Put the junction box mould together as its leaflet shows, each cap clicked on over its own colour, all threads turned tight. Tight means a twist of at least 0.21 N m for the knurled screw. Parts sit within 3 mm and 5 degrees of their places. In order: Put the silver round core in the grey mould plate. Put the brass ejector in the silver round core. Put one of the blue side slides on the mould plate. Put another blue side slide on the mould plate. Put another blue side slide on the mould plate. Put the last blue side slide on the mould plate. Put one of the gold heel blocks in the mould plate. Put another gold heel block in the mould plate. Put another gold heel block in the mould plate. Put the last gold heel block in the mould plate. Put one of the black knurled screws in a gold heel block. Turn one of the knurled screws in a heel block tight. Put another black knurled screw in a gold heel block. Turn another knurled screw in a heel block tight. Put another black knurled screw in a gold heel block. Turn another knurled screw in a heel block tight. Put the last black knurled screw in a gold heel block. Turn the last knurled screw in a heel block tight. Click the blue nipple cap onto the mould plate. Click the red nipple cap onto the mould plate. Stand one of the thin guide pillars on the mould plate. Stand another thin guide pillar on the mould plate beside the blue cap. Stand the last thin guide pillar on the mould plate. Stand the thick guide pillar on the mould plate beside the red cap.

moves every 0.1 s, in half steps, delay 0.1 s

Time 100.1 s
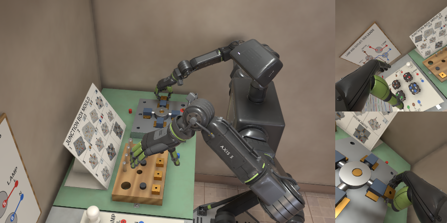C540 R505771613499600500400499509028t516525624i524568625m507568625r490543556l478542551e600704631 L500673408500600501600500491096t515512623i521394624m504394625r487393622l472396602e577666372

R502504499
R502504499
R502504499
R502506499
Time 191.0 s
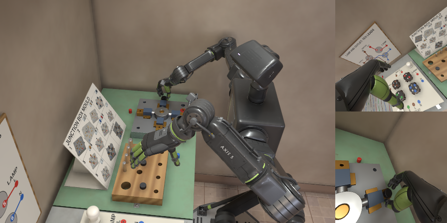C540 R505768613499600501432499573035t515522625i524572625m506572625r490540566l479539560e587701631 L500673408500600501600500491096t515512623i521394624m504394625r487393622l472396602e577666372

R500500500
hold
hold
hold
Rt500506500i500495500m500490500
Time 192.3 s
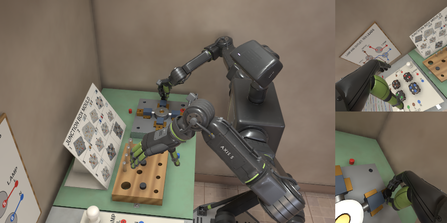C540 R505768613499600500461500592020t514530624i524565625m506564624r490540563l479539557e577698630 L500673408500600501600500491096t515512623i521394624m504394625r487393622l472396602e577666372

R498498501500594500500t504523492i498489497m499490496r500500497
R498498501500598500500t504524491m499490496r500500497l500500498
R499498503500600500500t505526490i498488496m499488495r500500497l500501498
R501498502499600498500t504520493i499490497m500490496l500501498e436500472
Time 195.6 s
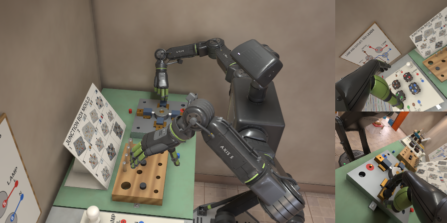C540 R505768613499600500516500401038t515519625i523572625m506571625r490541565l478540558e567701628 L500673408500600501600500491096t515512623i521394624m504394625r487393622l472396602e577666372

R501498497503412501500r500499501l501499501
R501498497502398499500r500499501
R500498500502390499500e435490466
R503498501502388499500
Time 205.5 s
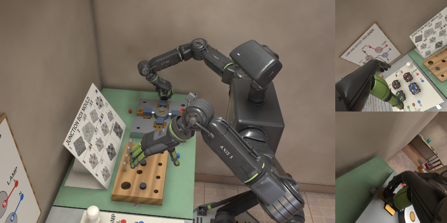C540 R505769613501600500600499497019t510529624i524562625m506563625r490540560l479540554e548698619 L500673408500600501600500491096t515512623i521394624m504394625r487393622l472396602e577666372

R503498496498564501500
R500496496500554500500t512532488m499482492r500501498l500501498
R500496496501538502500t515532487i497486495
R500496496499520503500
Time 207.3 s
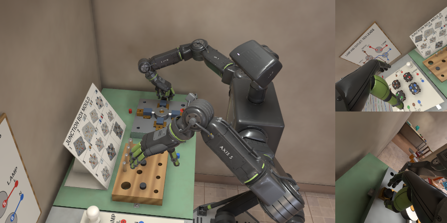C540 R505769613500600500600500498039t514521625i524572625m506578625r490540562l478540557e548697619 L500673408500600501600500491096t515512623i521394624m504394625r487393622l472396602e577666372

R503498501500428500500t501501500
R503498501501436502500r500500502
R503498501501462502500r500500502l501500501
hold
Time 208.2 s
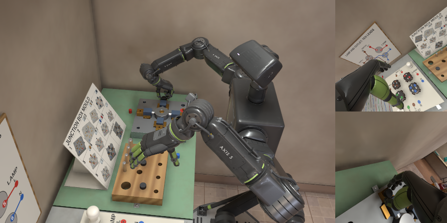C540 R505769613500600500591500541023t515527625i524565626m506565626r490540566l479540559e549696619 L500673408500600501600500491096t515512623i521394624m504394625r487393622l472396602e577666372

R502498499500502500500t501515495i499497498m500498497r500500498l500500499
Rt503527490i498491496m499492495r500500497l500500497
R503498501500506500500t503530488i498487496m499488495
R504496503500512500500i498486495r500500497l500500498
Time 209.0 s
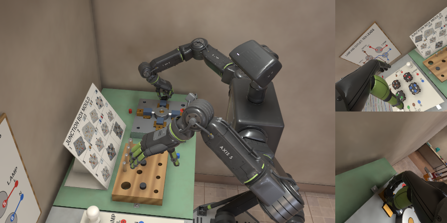C540 R505769613500600500599500515019t511530624i524563625m506565625r491540560l479540555e548698619 L500673408500600501600500491096t515512623i521394624m504394625r487393622l472396602e577666372

R503496496500566500500t511531487r500501497l500500498e503502501
R503496496498566501500t514531487m499485493r500501498l500500498
R503496496498554501500
R503496496498540501500t518530488m499484493r500501499l500501499
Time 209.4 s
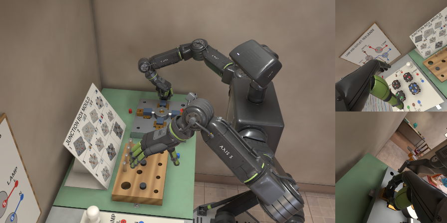C540 R505770614500600500595500470016t505532623i525561624m506565625r490541557l479541552e549699620 L500673408500600501600500491096t515512623i521394624m504394625r487393622l472396602e577666372

R502494495498524501500t520530488i496489496l500501499
Rt522530487r500501499
hold
Rt523531487i496488496r499501499
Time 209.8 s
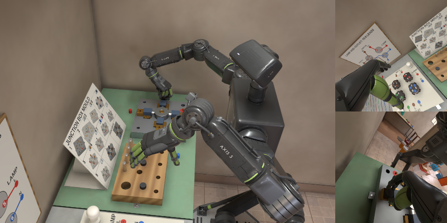C540 R505770614500600500591500458016t505532623i525560624m506565625r490542556l478542551e550699620 L500673408500600501600500491096t515512623i521394624m504394625r487393622l472396602e577666372

Rt515524492i497491497m499488495
Rt507508499i499497499m500496499r500501500
Rt500499500i500501500m500501500r501499500
Rt500497500i500503500m500503500
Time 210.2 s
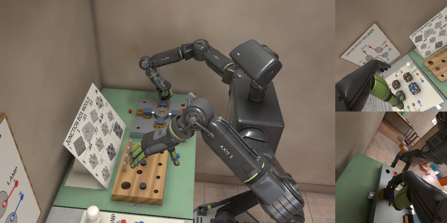C540 R505770614500600500591500458018t504531623i526561624m507565625r490543556l478542551e550699620 L500673408500600501600500491096t515512623i521394624m504394625r487393622l472396602e577666372

R501494497t500496500i500504500m500505500
Rt506490500i500510500m499511500r500498503l500498504
R501492497t509492501i499509501m499512501r499499506l500499503
R501478497t508496501i498505501m499511501r499499505l500499506
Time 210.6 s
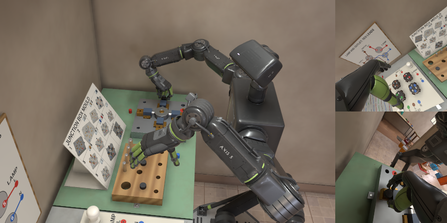C540 R505769613500600500590500457036t509521623i526571625m506574625r491540559l478540554e550699620 L500673408500600501600500491096t515512623i521394624m504394625r487393622l472396602e577666372

R501462497t505500501m500504501l501499504
R502470499m500496500r500501504l501499504
R503488501m500494500
R503498501t501500500r500500502
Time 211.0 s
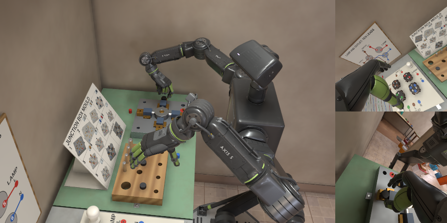C540 R505764613500600500590500457037t514521624i524572626m506574625r490541564l479539559e551697621 L500673408500600501600500491096t515512623i521394624m504394625r487393622l472396602e577666372

Rr500500502l500500501
R501496497t501498500i500502500m500501500
R498484480r500500501
R493472456
R487476420
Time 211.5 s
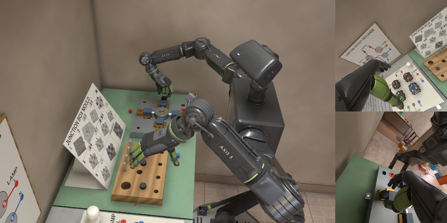C540 R504762610500600500590500457039t515520624i524574626m506574625r490540566l479539560e551696620 L500673408500600501600500491096t515512623i521394624m504394625r487393622l472396602e577666372

R480486392
R477494378e456494470
R478496375e449488462
R478496375500500500500e445492455
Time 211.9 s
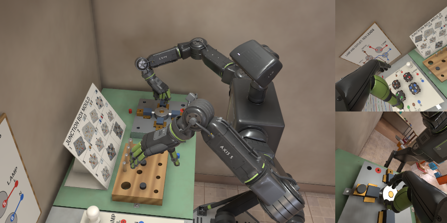C540 R500759587500600500590500457039t515519624i524574626m506574625r490540566l479539560e542694614 L500673408500600501600500491096t515512623i521394624m504394625r487393622l472396602e577666372

R478496375
R478498375
R478502375
R477506378
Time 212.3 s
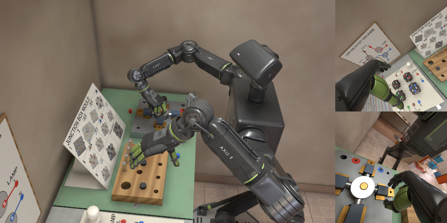C540 R494759560500600501590500457039t515519624i524574626m506574625r490540566l479539560e529695602 L500673408500600501600500491096t515512623i521394624m504394625r487393622l472396602e577666372

R477506378
R477506378
R477506378
R480506383e460504403
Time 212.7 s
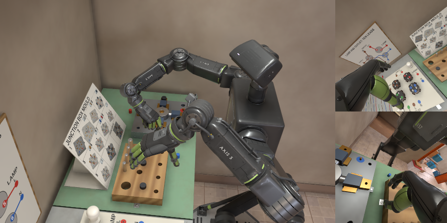C540 R489761533500600500590500457039t515519624i524574626m506574625r490540566l479539560e518697583 L500673408500600501600500491096t515512623i521394624m504394625r487393622l472396602e577666372

R482510395e469506407
R486518425e481514430
R493528456e488524454
R499526482
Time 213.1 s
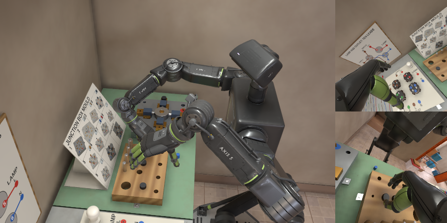C540 R485765513500600500590500457039t515519624i524574626m506574625r490540566l479539560e513700568 L500673407500600501600500491096t515512623i521394624m504394625r487393622l472396602e577666372

R500520496
R500514500
R503510501
hold
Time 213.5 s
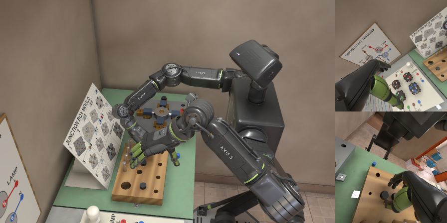C540 R484769511500600500590500457039t515519624i524574626m506574625r490540566l479539560e513703566 L500673408500600501600500491096t515512623i521394624m504394625r487393622l472396602e577666372

hold
hold
hold
hold
hold
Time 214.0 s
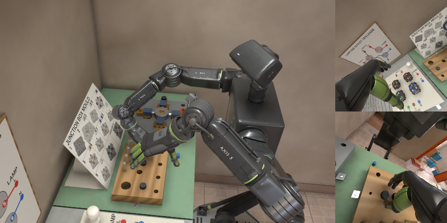C540 R484769511500600500590500457039t515519624i524574626m506574625r490540566l479539560e513703566 L500673408500600501600500491096t515512623i521394624m504394625r487393622l472396602e577666372

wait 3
R500508504
R498518505
R500524504
R502524503
R503516501
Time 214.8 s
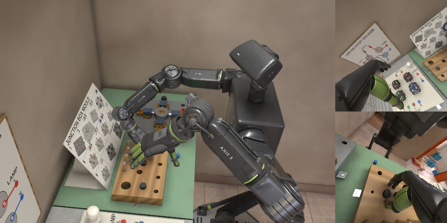C540 R484774511500600500590500457039t515519624i524574626m506574625r490540566l479539560e513706566 L500673408500600501600500491096t515512623i521394624m504394625r487393622l472396602e577666372

R503504501500500500500
hold
hold
Rt500506500i500493500m500494500
Rt500512500i500487500m500488500
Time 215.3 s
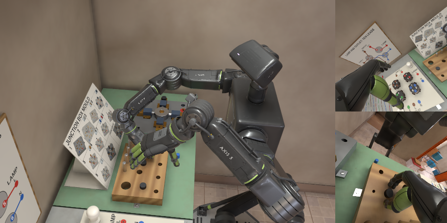C540 R484775511500600500590500457039t515520624i524574626m506574625r490540566l479539560e513706565 L500673408500600501600500491096t515512623i521394624m504394625r487393622l472396602e577666372

Rt500512500i500488500m500488500
Rt500504500m500495500
Rt500504499i499497499m500498499
Rt501513496i498494497m500494497r500500498l500500498
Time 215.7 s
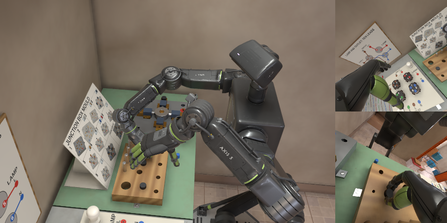C540 R484775511500600500590500457023t515526625i524563626m506565626r490540566l479539560e513706565 L500673408500600501600500491096t515512623i521394624m504394625r487393622l472396602e577666372

Rt502522492i498490496m500491495r500500497l501500497
Rt502523492i498489496m500490495r500500497
Ri498488496m500489495r500500497l501501497
Rr500500497
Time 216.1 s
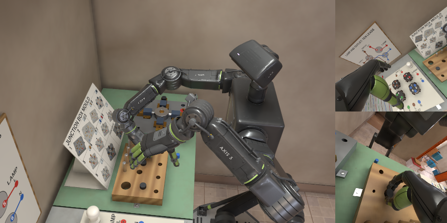C540 R484775511500600500590500457020t515529624i524563625m506565625r490540563l479539557e513706565 L500673408500600501600500491096t515512623i521394624m504394625r487393622l472396602e577666372

Rr500500497l500500498
Rr500500497l500500498
hold
R501494502r500501497l500501498
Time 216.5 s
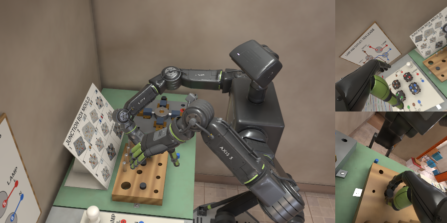C540 R484775511500600500590500457020t515529624i524563625m507565625r490540560l479540554e513706565 L500673408500600501600500491096t515512623i521394624m504394625r487393622l472396602e577666372

R501480502
R503466501
R504458503r499501499l500501499
R504458503
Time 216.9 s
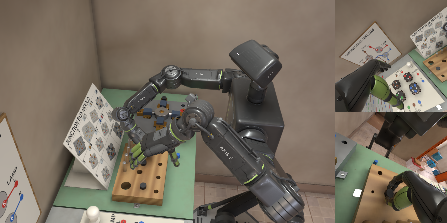C540 R484771511500600500590500457020t515529624i524563625m507565625r490541557l479541552e513703566 L500673408500600501600500491096t515512623i521394624m504394625r487393622l472396602e577666372

R502456503
R504454507499498498500m499488496r500502499l500500499
R510446526499492498500
R520444553500484500500
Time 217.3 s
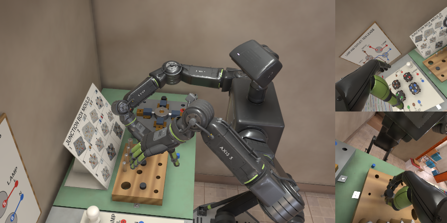C540 R484761512501600500591499458020t515529624i524563625m506564625r490543556l478542551e513698569 L500673408500600501600500491096t515512623i521394624m504394625r487393622l472396602e577666372

R531448584500474500500
R538458605500468500500
R540470613500466500500
R540482615502464499500
